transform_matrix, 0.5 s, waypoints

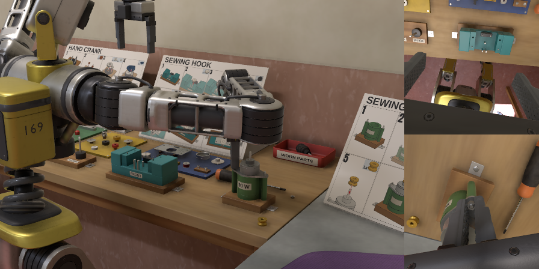R 378 -273 102, 1 0 -100, 75 66 0, 9. L 346 52 367, 0 0 -100, 0 -100 0, 110. Base. Camera -667 -1100 608, 71 64 -31, 67 -74 0
right matrix: -0.664 0.747 0.005 0.378 0.747 0.664 0.000 -0.273 -0.004 0.004 -1.000 0.102; gripper: 0.009
left matrix: 1.000 0.002 0.001 0.346 0.002 -1.000 -0.001 0.052 0.001 0.001 -1.000 0.367; gripper: 0.110
base: 0.000 0.000 0.000

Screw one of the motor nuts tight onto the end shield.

right matrix: 0.411 0.912 0.001 0.378 0.912 -0.411 0.000 -0.273 0.000 0.001 -1.000 0.101; gripper: 0.000
